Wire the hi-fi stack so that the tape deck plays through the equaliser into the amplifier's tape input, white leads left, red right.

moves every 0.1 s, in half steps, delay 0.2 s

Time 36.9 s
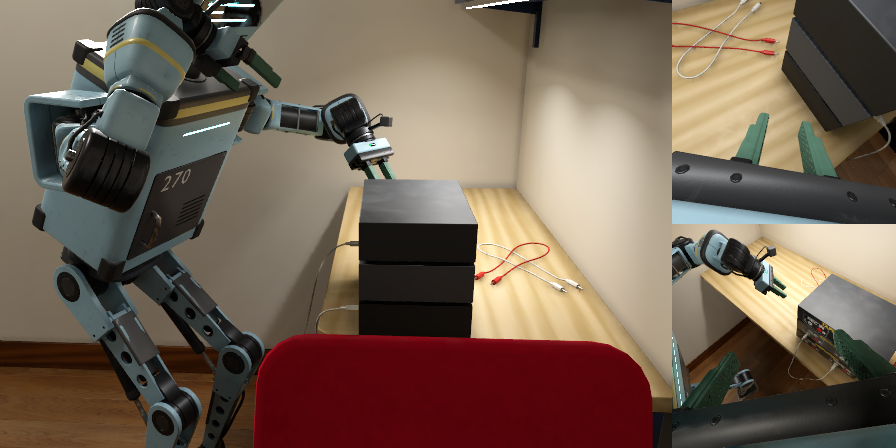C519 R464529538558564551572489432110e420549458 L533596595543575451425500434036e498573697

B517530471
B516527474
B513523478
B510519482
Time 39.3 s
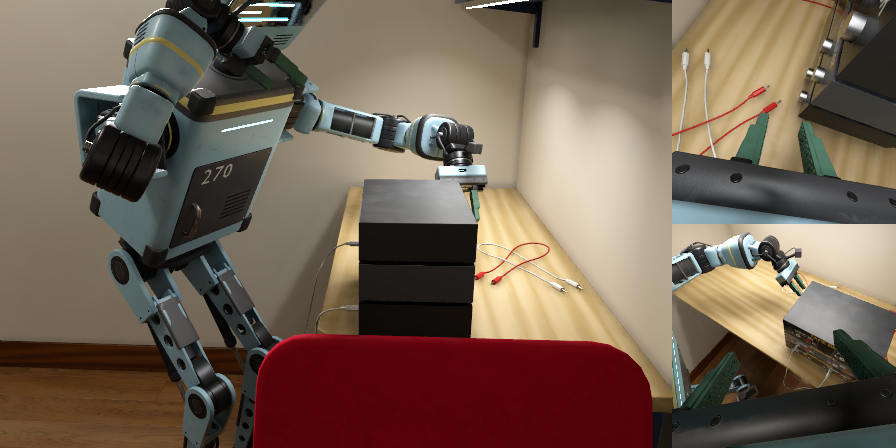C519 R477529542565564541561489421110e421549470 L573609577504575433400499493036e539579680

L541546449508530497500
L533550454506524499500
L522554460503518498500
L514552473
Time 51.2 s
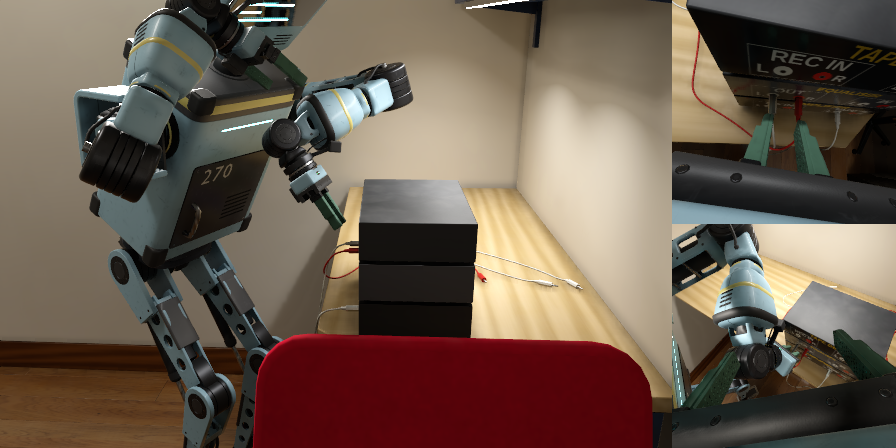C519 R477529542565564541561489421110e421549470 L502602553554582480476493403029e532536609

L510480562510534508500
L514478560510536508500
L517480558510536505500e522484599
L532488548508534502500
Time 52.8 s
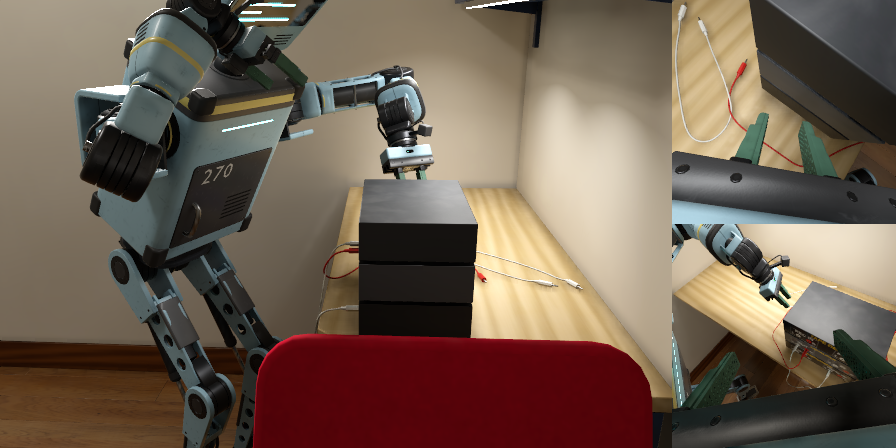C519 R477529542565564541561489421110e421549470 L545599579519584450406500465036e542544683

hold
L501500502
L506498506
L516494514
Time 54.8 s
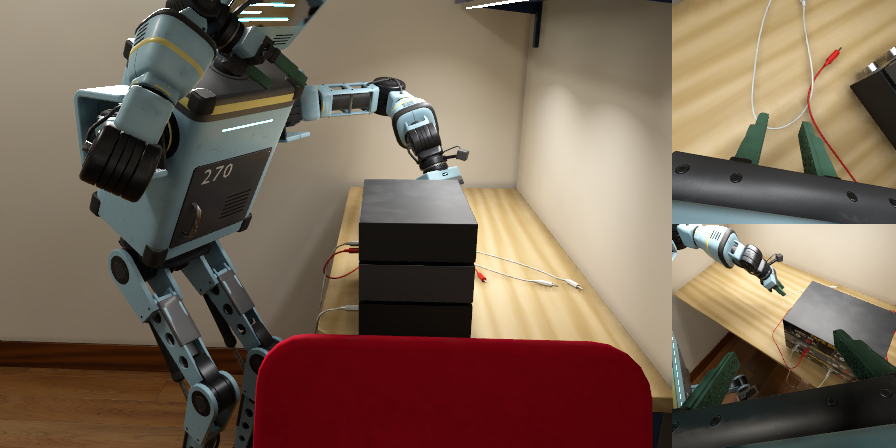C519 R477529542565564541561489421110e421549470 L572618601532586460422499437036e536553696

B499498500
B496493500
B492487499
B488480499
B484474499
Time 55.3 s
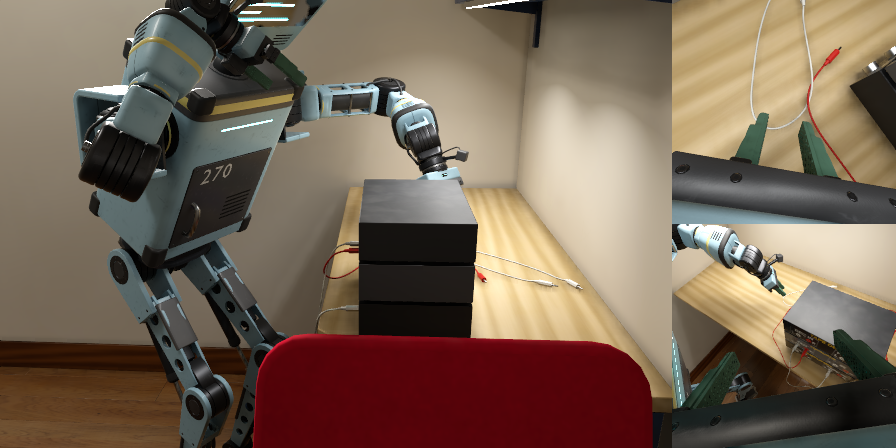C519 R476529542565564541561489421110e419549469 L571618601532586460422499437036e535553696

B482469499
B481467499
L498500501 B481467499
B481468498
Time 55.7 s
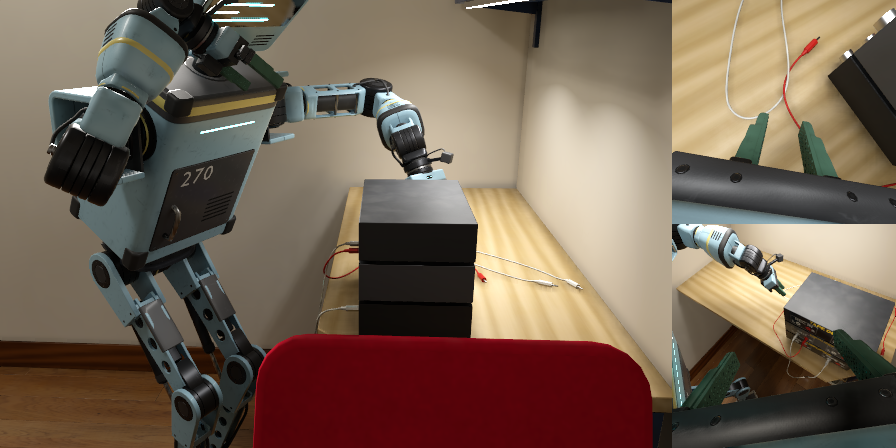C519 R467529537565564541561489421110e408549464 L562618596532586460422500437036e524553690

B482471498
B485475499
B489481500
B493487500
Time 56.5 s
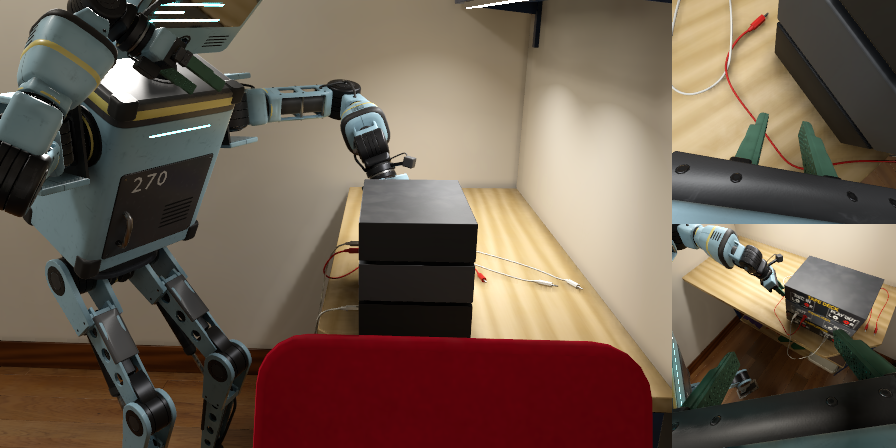C519 R443529525566564541560489421110e386549454 L538618584532586460422500438036e504553679

hold
hold
hold
hold
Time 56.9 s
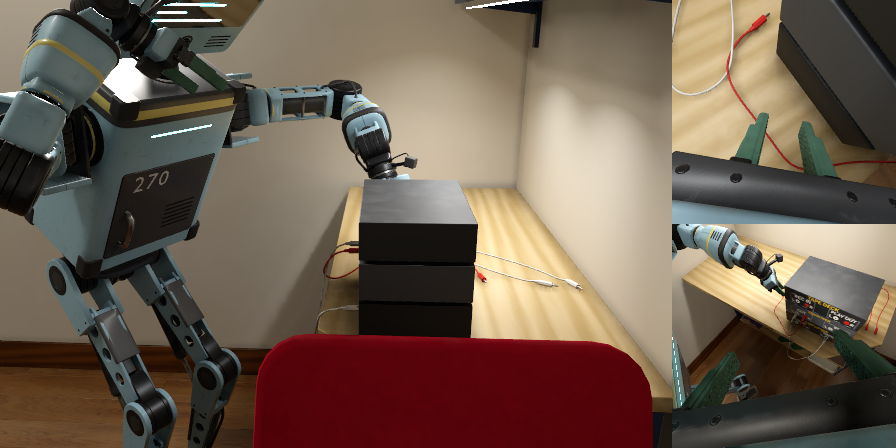C519 R444529525565564541560489421110e387549454 L539618584532586459422500438036e504553680

L510496496500502500500
L522490493499504498500
L542480488496508498500
L559472484495512496500
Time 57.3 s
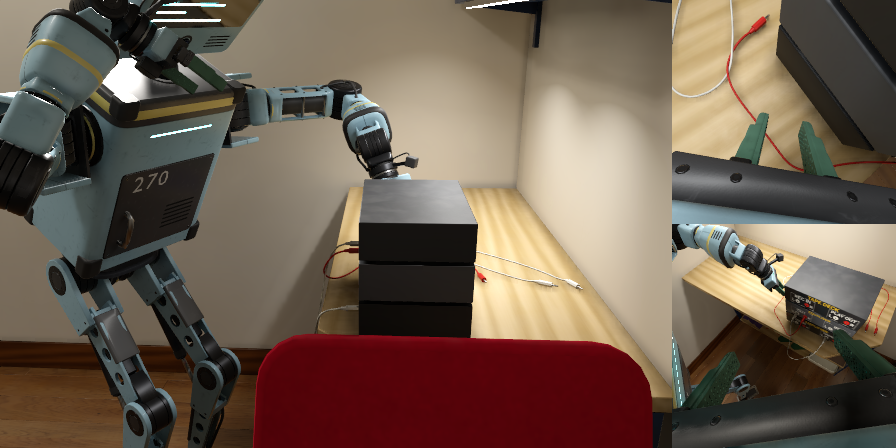C519 R443529525565564541560489421110e387549454 L540617583532585459421500438036e504553679

L576464478494516494500
L583464474492520495500
L583472471492522495500
L579488471492522495500
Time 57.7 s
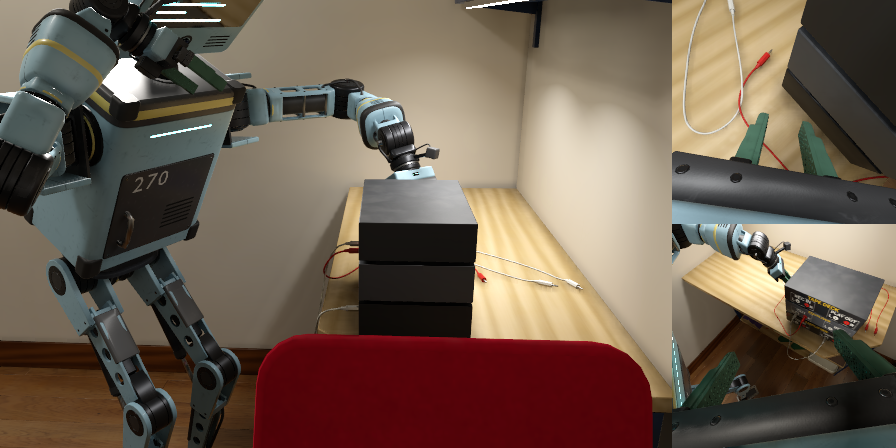C519 R444529525565564541560489421110e387549454 L552612580530583454416500445036e506552676

L573512466492526495500e521514444
L566536463492528495500
L558554461493528497500
L547562463495526496500
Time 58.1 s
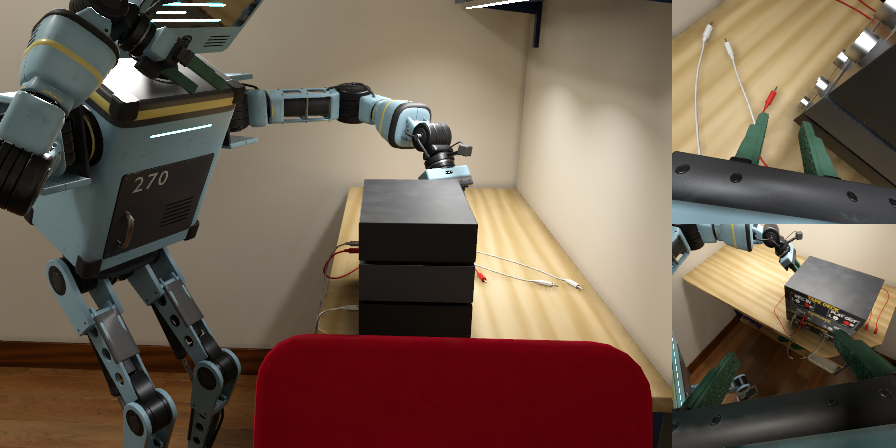C519 R443529525565564541560489421110e387549454 L571610572522579443407499463036e511553665

L535564466495520496500
L523562473496514498500
L512554481
L502544485
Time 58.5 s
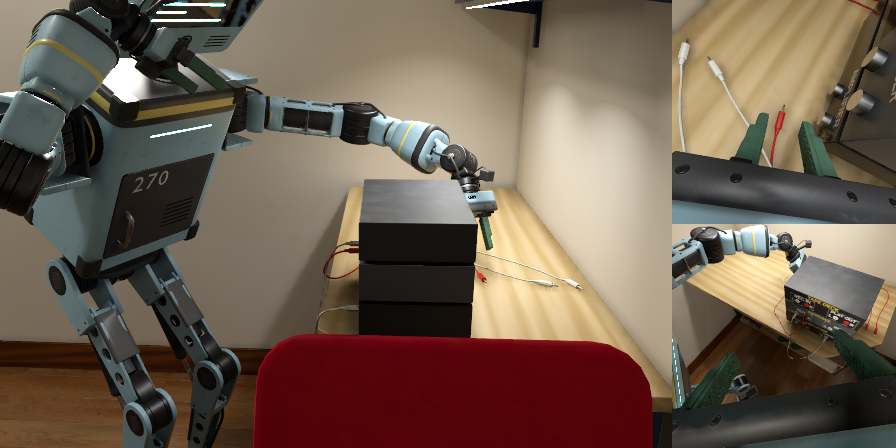C519 R444529525565564541560489421110e387549454 L580623564513576437402500479036e514564649

L498530489
L500516496
L501508497
hold
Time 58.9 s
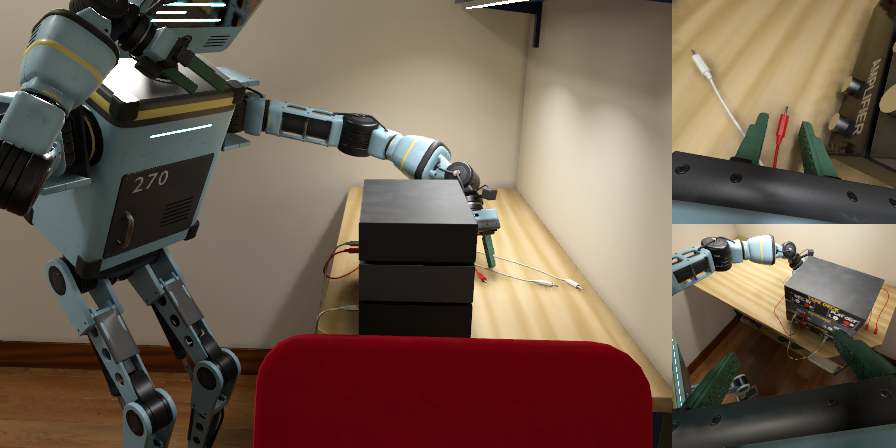C519 R444529525565564541560489421110e387549454 L581631562513576436402500481036e513571641

hold
hold
L501502502
L500506500
L499510498
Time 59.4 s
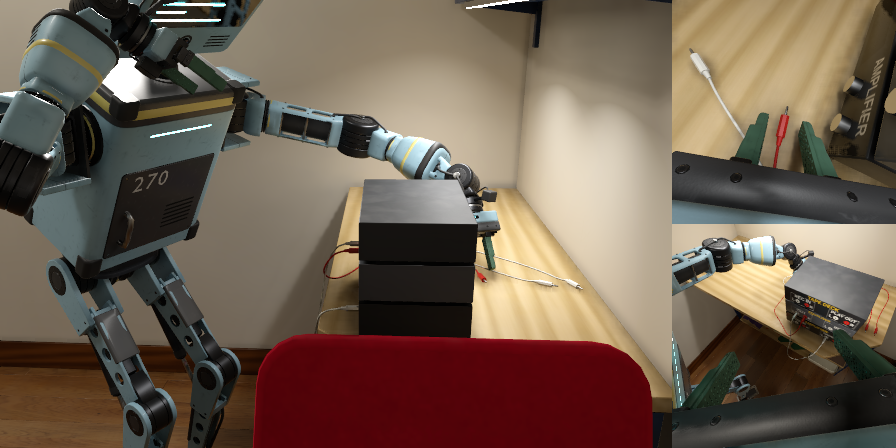C519 R444529525565564541560489421110e387549454 L581632561513576436402500481036e513571640

L500512500
L500512500
L500510500
L500510500
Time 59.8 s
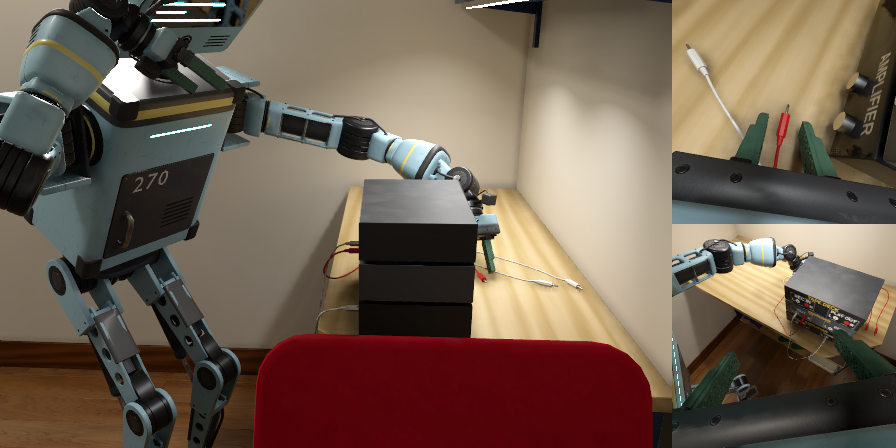C519 R444529525565564541560489421110e387549454 L581634561513576436402500481036e513572640

L500512500
L500514500
L500500500
hold
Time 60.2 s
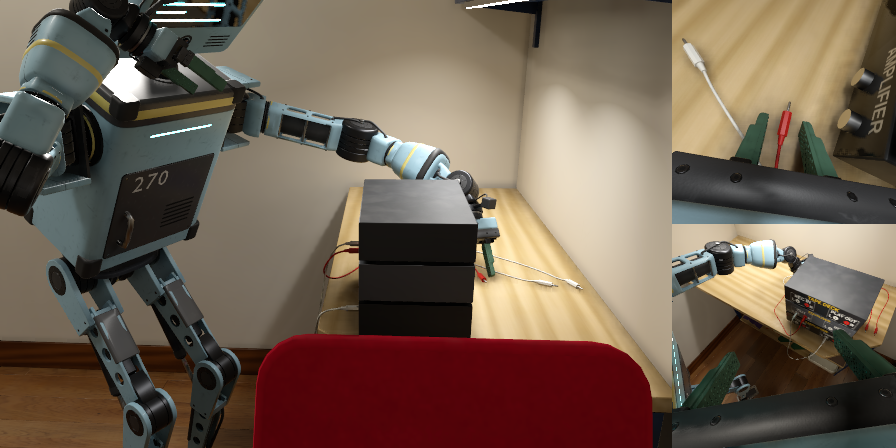C519 R444529525565564541560489421110e387549454 L581636561513576436402500481036e512574639

hold
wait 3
L500500500500500500464
hold
hold
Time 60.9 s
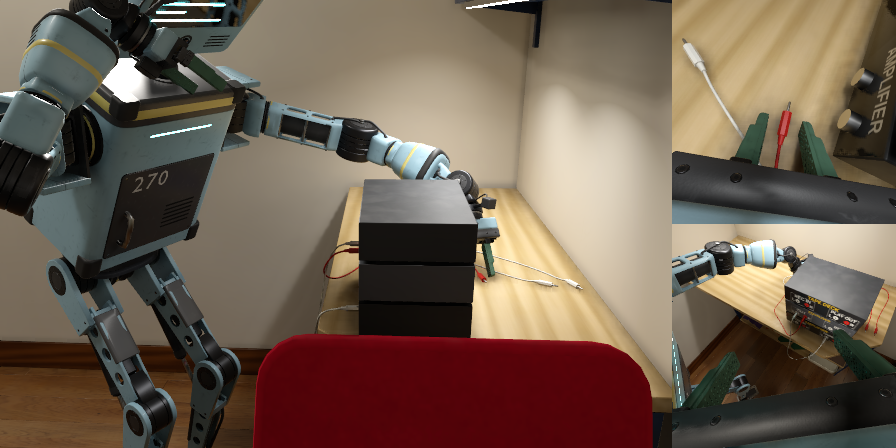C519 R443529525565564541560489421110e387549454 L581636561513576436402500481036e512574639

hold
hold
hold
L501492502
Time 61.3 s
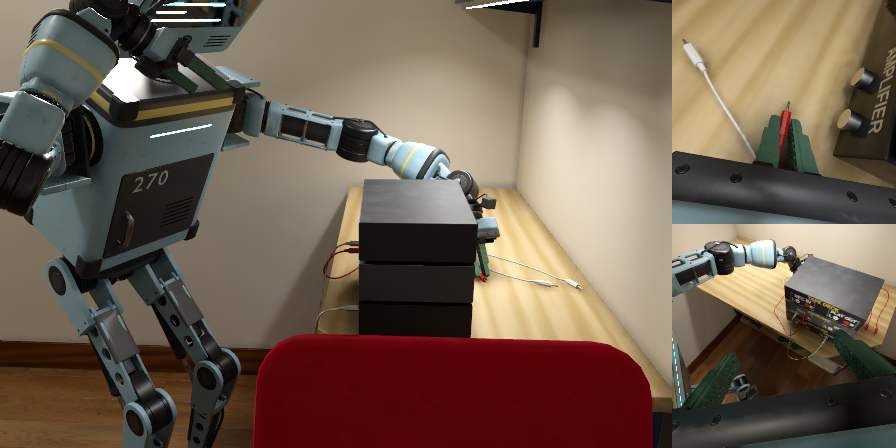C519 R444529525565564541560489421110e387549454 L581636561513576436402500481011e512574639

L500482504
L499464513
L497452521
L490444537501500502500
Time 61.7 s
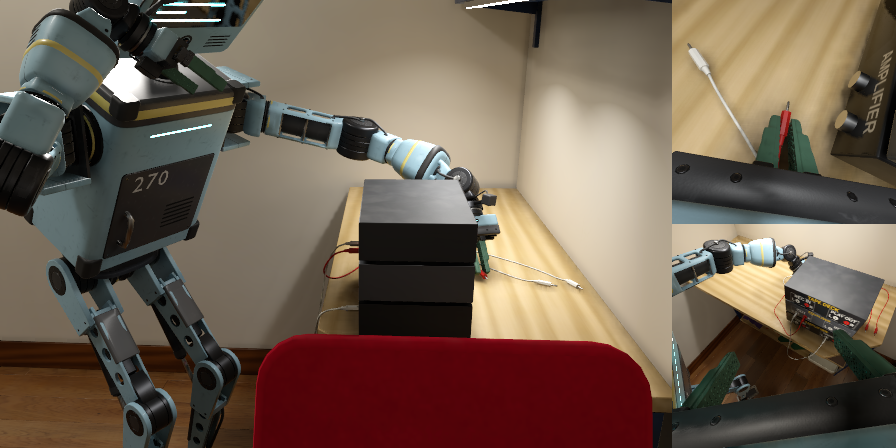C519 R444529525565564541560489421110e387549454 L581634562513576436402500481011e513573640

L477446553
L464452570501498502500
L454460581503498501500
L451462588503498501500
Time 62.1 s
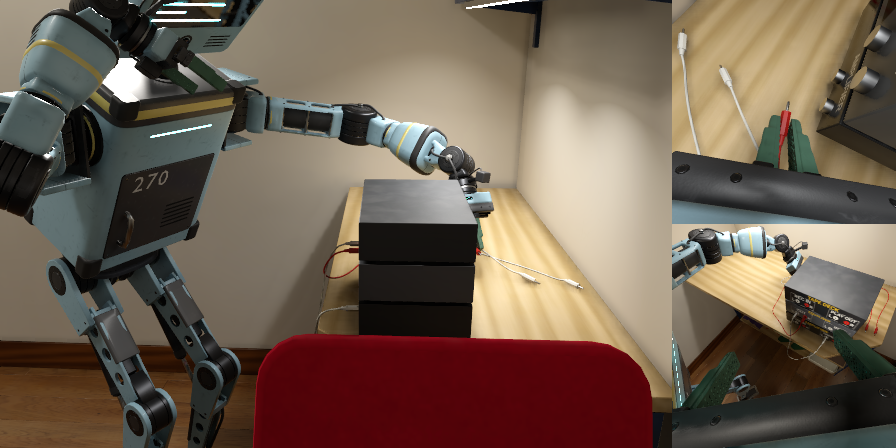C519 R444529525565564541560489421110e387549454 L577622571513576437402500480011e513566652

L450464589502498503500
L448466590502498503500
L448466590504498502500
L448468585
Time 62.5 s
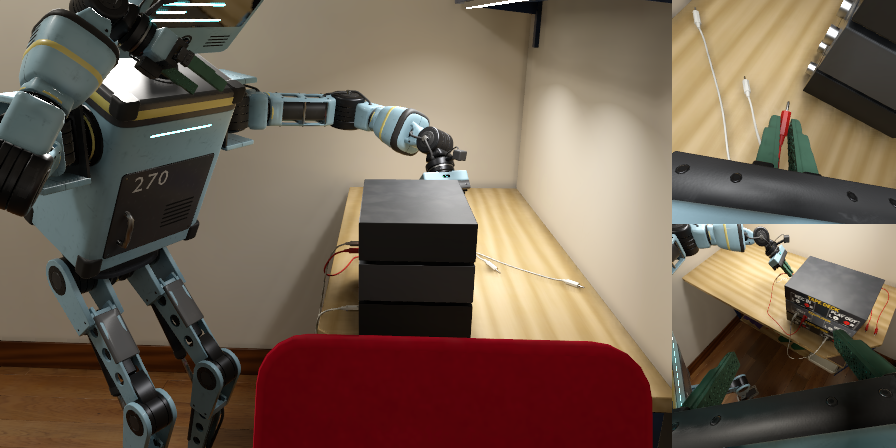C519 R444529525565564541560489421110e387549454 L567614590514578439402500478010e506559675

L443472581
L433482566504506502500
L420494549504512502500
L407506528504516502500
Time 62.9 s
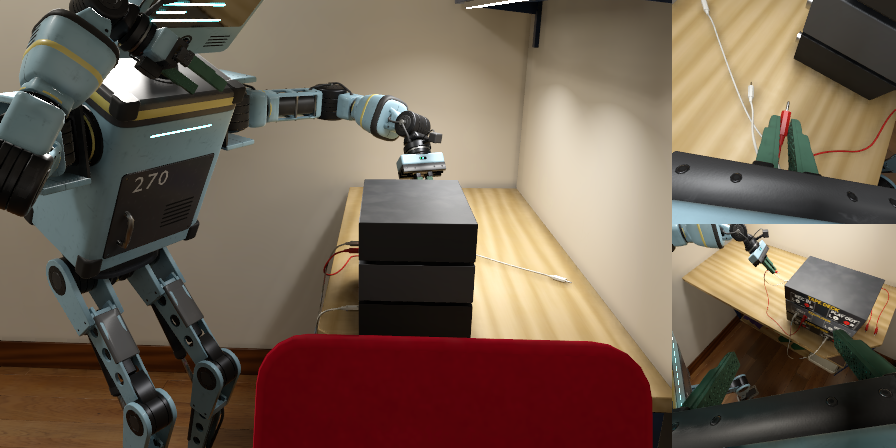C519 R444529525565564541560489421110e387549454 L555608608514579440403500477010e494556694

L396514516504520502500
L393518506504522502500
L394520501503522501500
L402520487503518501500
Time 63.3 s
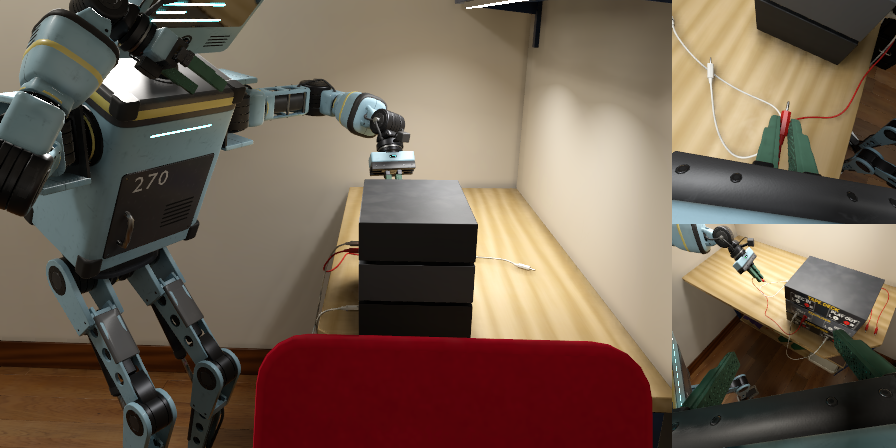C519 R444529525565564541560489421110e387549454 L537609614507581441401500487011e483554704

L410518467503514501500
L424516444
L434516426501500502500
L439514415501496502500
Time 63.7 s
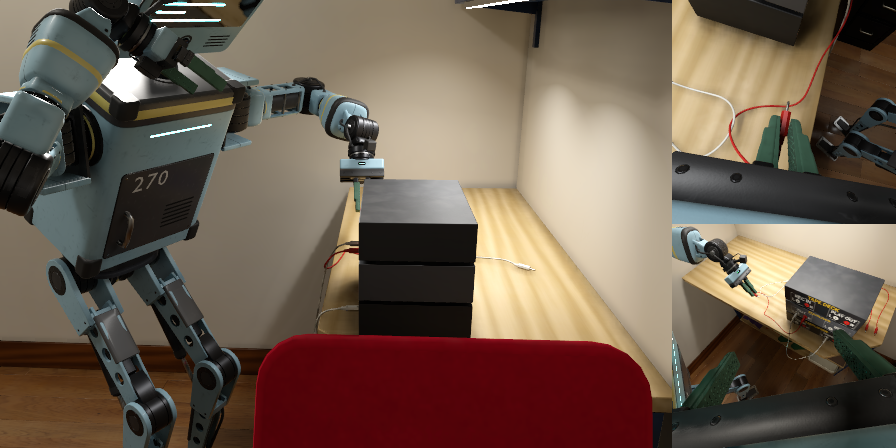C519 R443529525565564541560489421110e387549454 L514613610499582443400500501011e477553708

L442514412502496499500e567516445
L443512410502496499500
L443512410500494500500
L440516410501494502500
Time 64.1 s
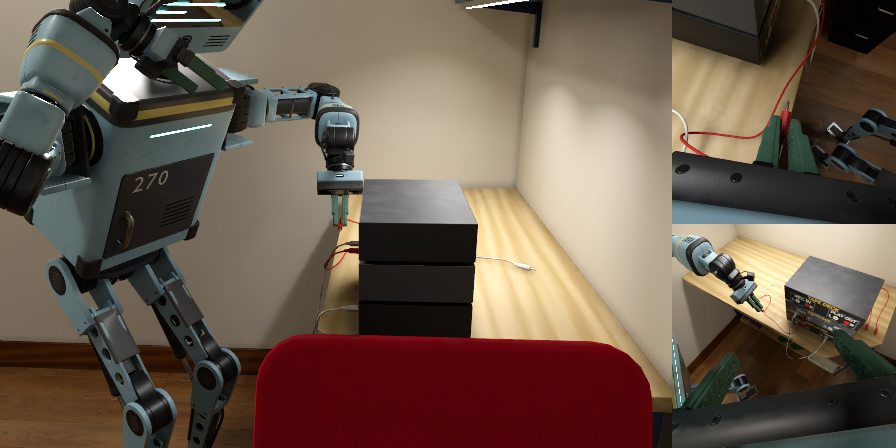C519 R444529525565564541560489421110e387549454 L502616594500583444400499500010e488556699

L440514410500494500500
L444512412500494500500e559528384
L449510416500492500500e548528382
L458508422500486500500e536530389
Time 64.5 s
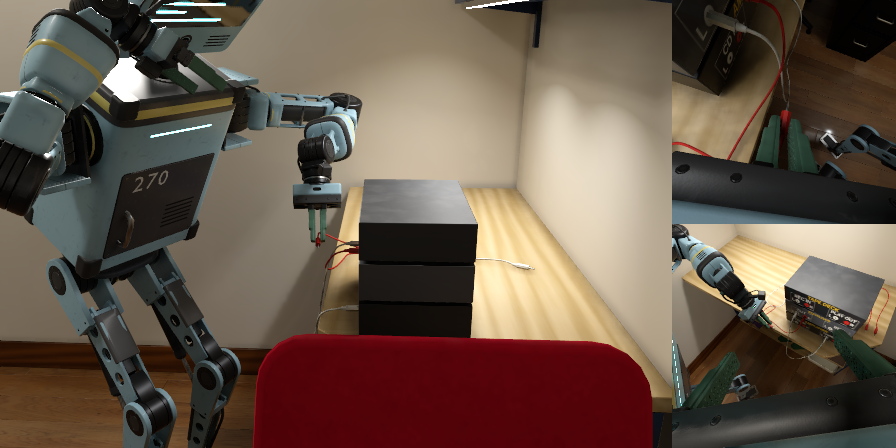C519 R444529525565564541560489421110e387549454 L487620572502583445400500495010e504562679

L469508432498480501500
L484506441498472501500
L493504448498466501500
L499500453496464500500
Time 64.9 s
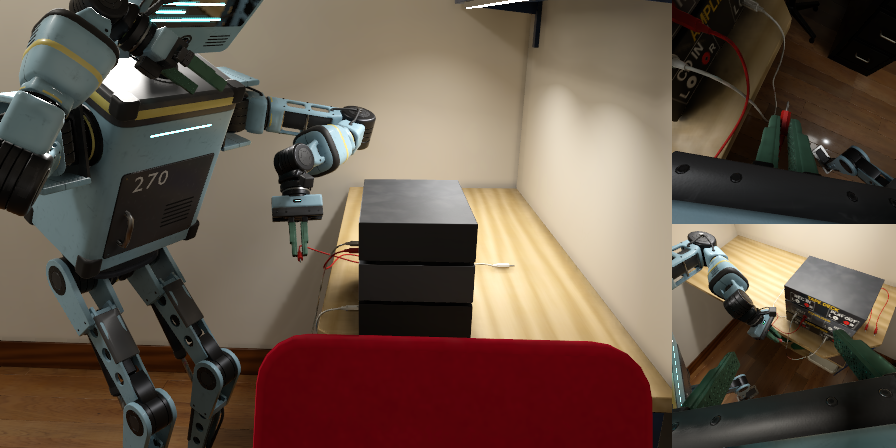C519 R444529525565564541560489421110e387549454 L479622556508583445401499484010e512568656

L500500455496462500500e498524426
L500502455496462500500e494522423
L500500455496462500500e490522424
L500500455497462499500
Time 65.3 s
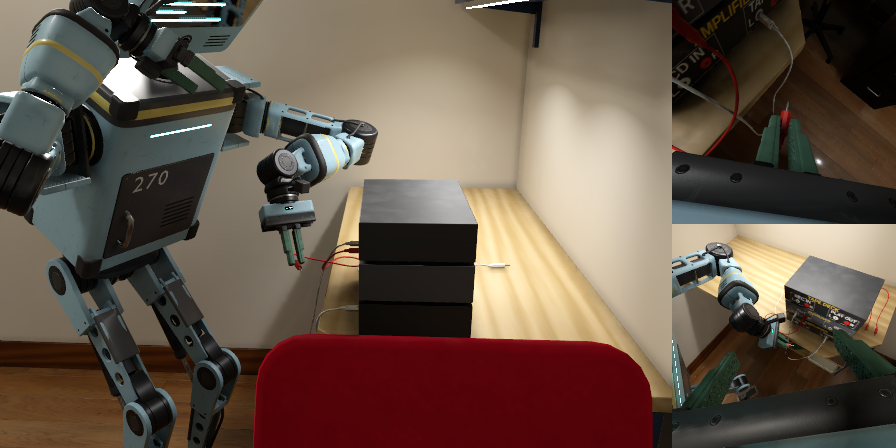C519 R444529525565564541560489421110e387549454 L479622545523582448410498457010e512575639

L501502457496464498500
L501502457496464498500
L501500457496462498500
L498500456496462498500e473506424
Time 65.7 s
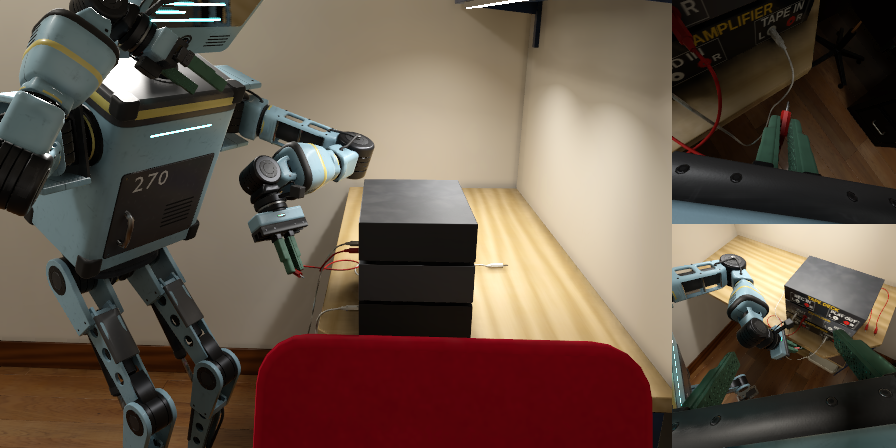C519 R444529525565564541560489421110e387549454 L479622537535581453423497436010e509580622

L498502456496462498500e477482422
L501502457496464498500e480466423
L504502457497464499500e477460427
L513502454497462499500e472458430
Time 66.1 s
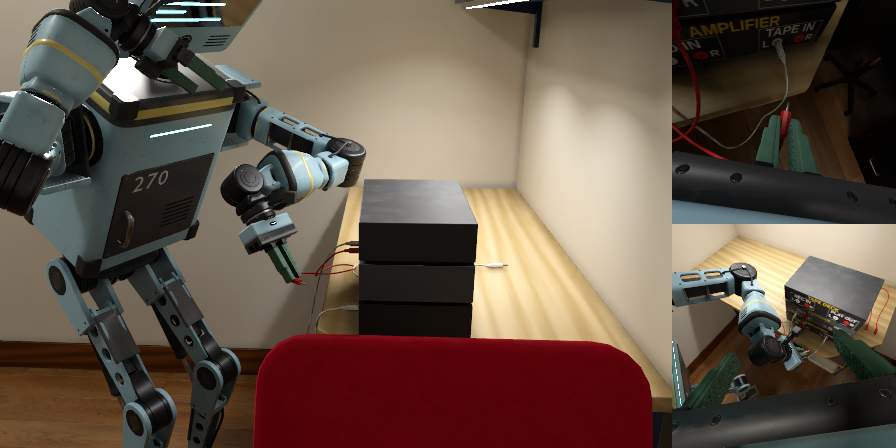C519 R444529525565564541560489421110e387549454 L479623526550579464447495415010e503581606

L521502451496464498500e470456434
L532506449496464498500e469458439
L539508449496466498500e465476449
L543514456496472498500e469496463
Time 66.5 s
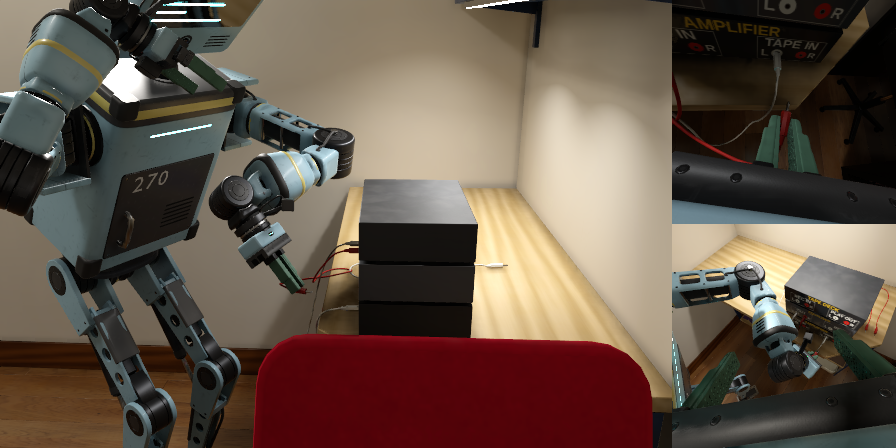C519 R444529525565564541560489421110e387549454 L482624516559577478472494404010e497572590

L541524467496480498500
L536528482499490498500
L530528491500496500500
L519522497
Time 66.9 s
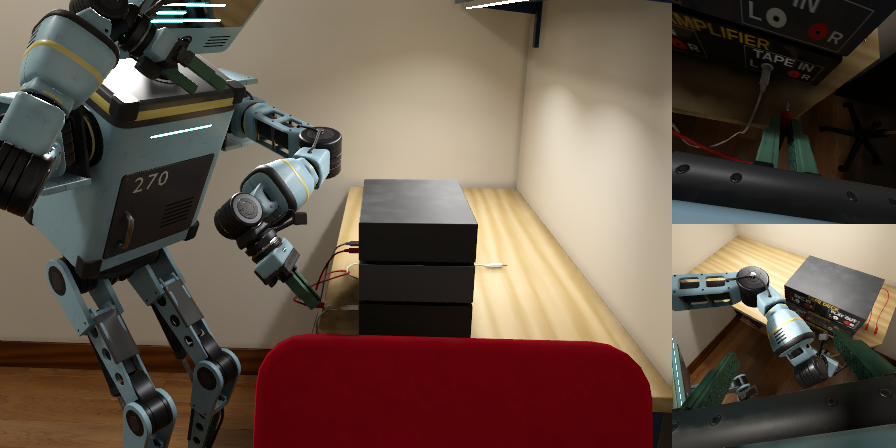C519 R444529525565564541560489421110e387550454 L491627507564576488491492401010e491570582

L513514499
L507506500
hold
hold
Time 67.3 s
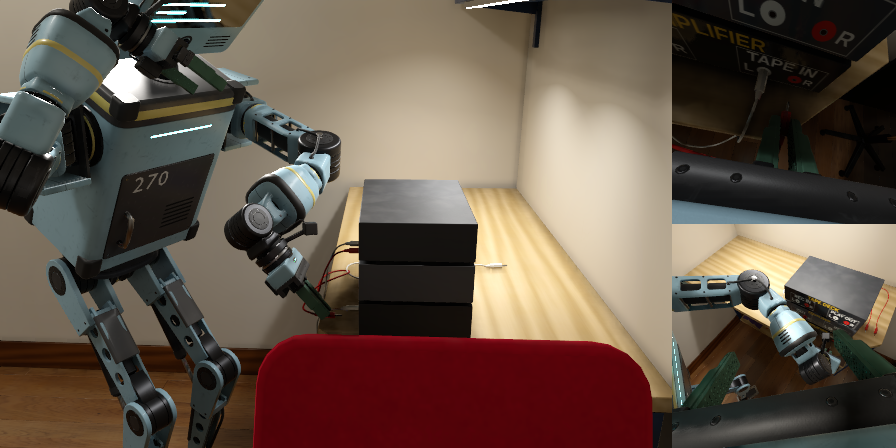C519 R444529525565564541560489421110e387549454 L495631507564576489492492401010e490572582

hold
L503500498
L511502495500498500500
L519502493499498498500
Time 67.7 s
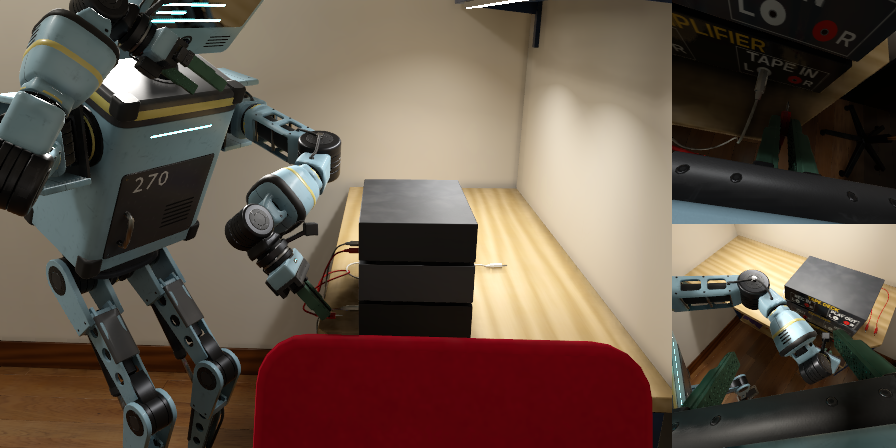C519 R444529525565564541560489421110e387549454 L495631507564576489492492401010e490572582

L523502492
L525502494
L522500498500498500500
L521500499
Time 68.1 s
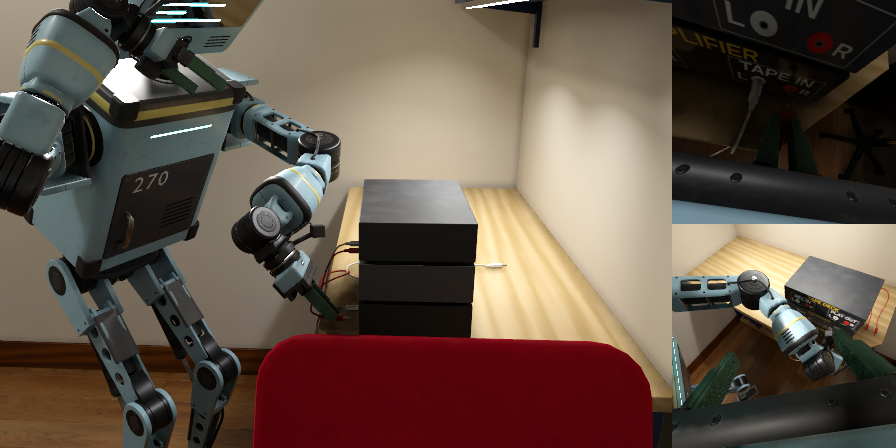C519 R444529525565564541560489421110e387549454 L499632505565576489493492401010e490572582

L516500499
L513500499
L509500499
hold
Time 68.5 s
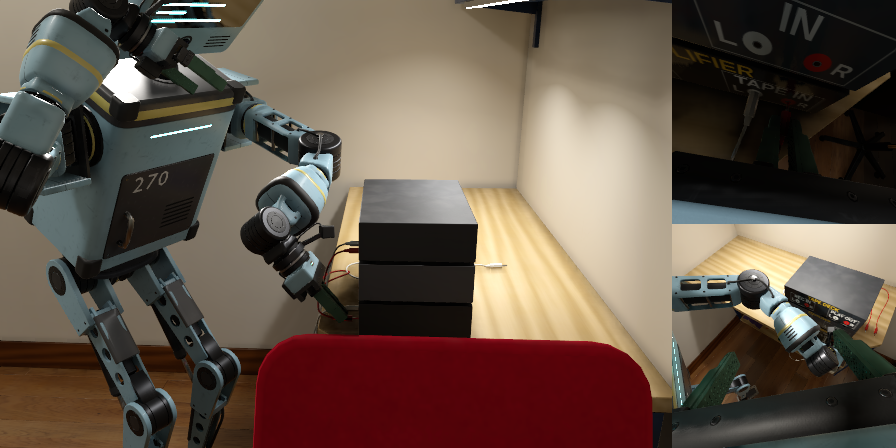C519 R444529525565564541560489421110e387549454 L503632505564576490494492401010e490572582

hold
hold
L509500499
L514500500
L519500500
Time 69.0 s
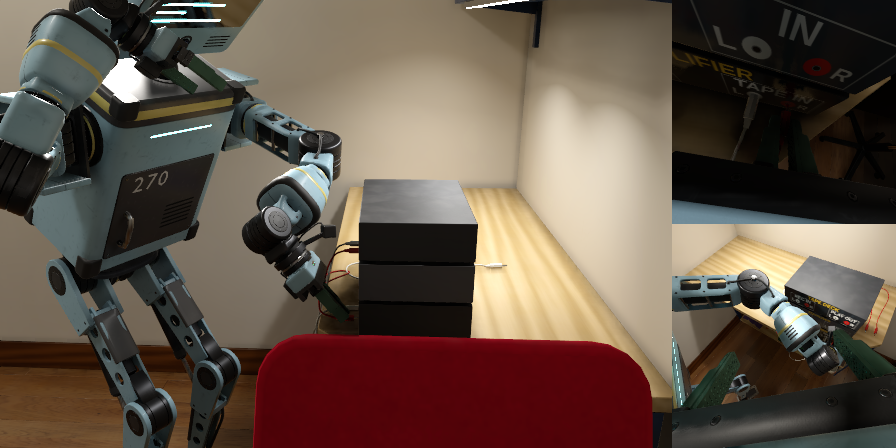C519 R443529525565564541560489421110e387549454 L504632505564576490494492401010e490572582

L519500500
L519500500
L522500500
L522500500
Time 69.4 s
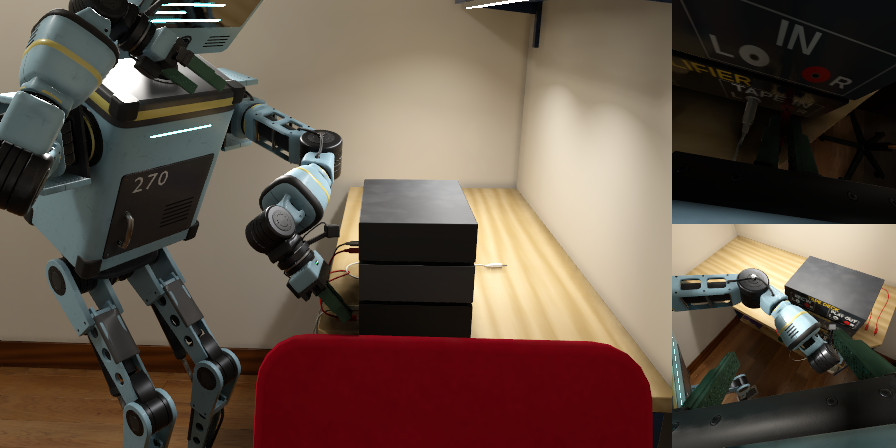C519 R443529525565564541560489421110e387549454 L505632505564576490494492401010e491572583

hold
hold
L517500501
L518500503
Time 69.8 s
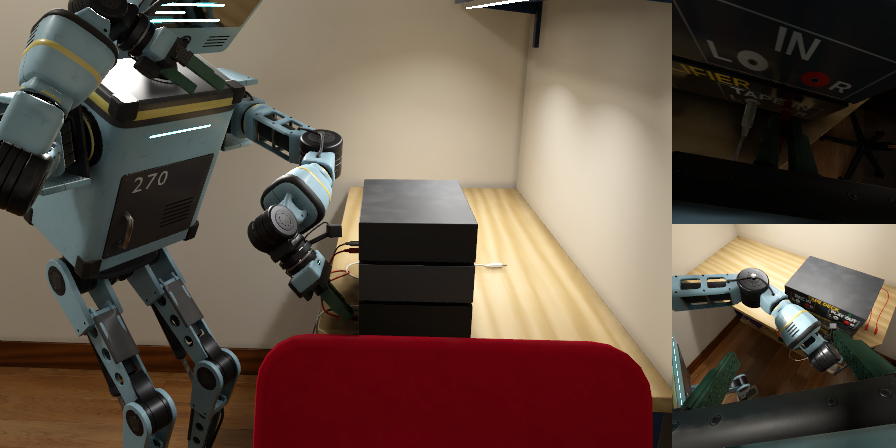C519 R443529525565564541560489421110e387549454 L506632505563577489494492401010e491572583

hold
hold
L508500502
L499502503
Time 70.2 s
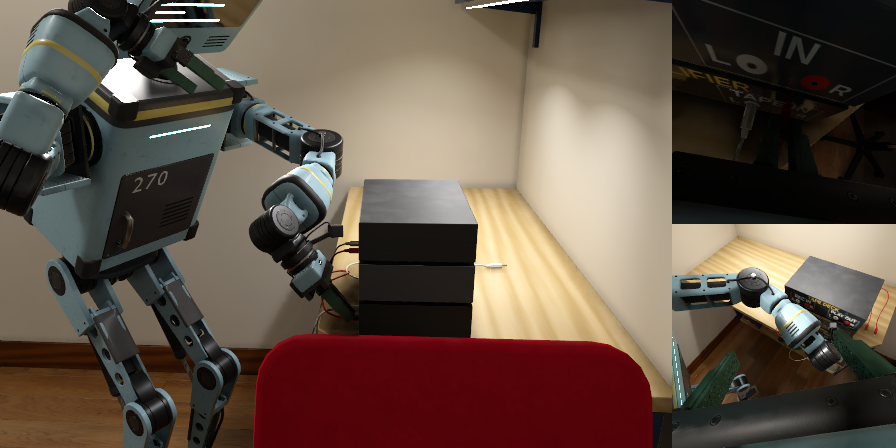C519 R443529525566564541560489421110e387549454 L506632505563577489493492401010e492572583

hold
L499500503
hold
hold
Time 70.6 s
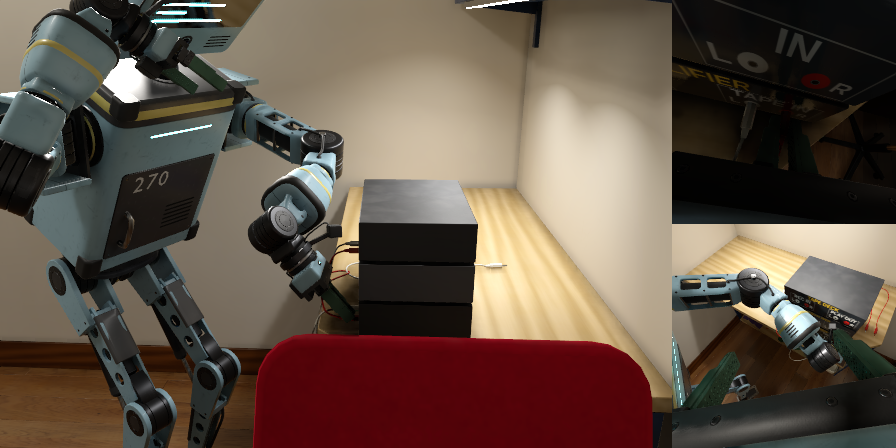C519 R444529525565564541560489421110e387549454 L506632505564576489493491401010e491572583

L499500503502500499515
hold
hold
hold
L496498500
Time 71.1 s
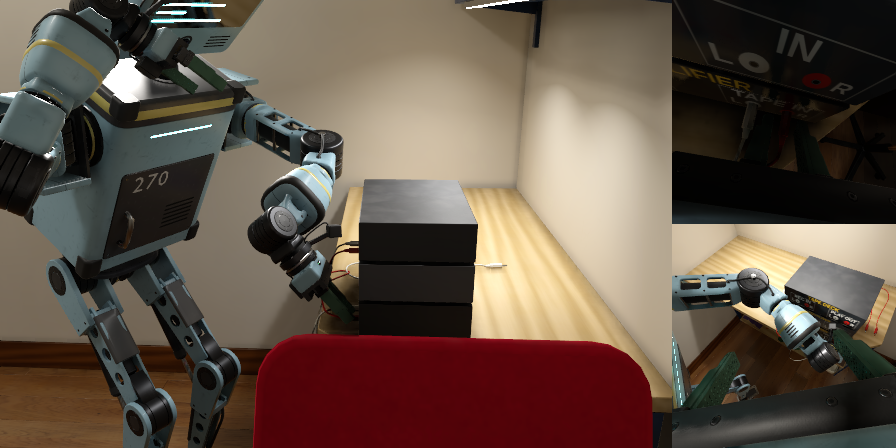C519 R444529525565564541560489421110e387549454 L506632505565576489493492401026e491572583

L489496502
L478488502
L463480502
L447474503
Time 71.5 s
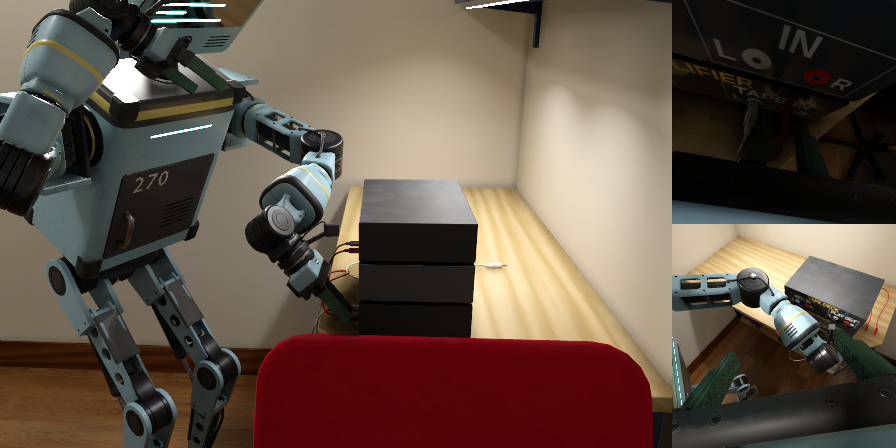C519 R444529525565564541560489421110e387549454 L505631505565576490493492401025e491572583

L431474503
L417476503
L406478505e474480469
L412484518500498500500e478472473
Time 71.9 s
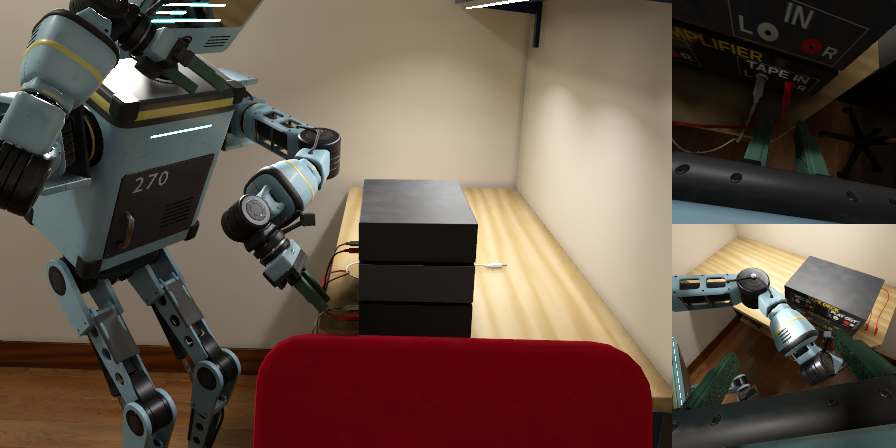C519 R444529525565564541560489421110e387549454 L494626506565576489493492401025e490570581

L427488534e488480484
L453494556503498501503e508470502
L480496577e528456518
L501498594504498502504e538446530
